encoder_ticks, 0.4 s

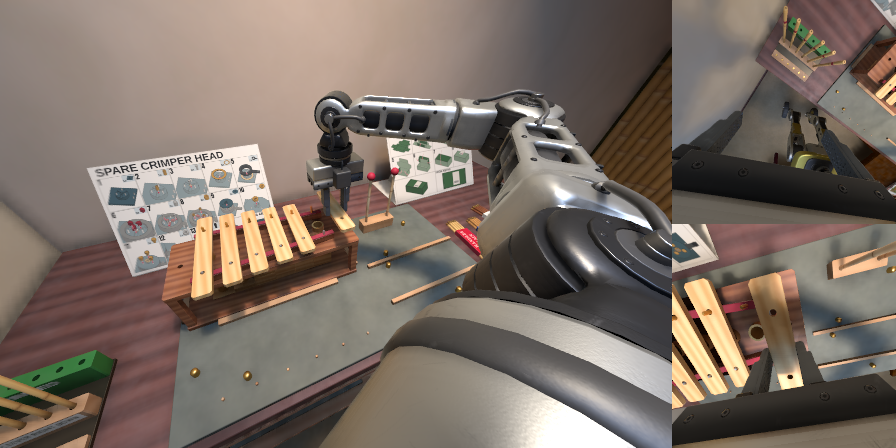R joints 102 75 -99 107 -86 91 55, 401 -370 208, -1 0 -100, -39 -92 0, 33. L joints -14 136 38 95 136 -99 30, 371 291 454, 0 0 -100, 0 -100 0, 110. Torso joints 479. Base. Head -46 40. Camera 99 -61 522, 53 -55 -64, -72 -70 0
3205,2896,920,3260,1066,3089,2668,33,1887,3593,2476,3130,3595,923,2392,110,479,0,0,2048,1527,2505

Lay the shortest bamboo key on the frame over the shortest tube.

3184,2811,925,3220,1069,3067,2712,23,1887,3592,2476,3130,3596,923,2392,110,479,0,0,2048,1528,2504
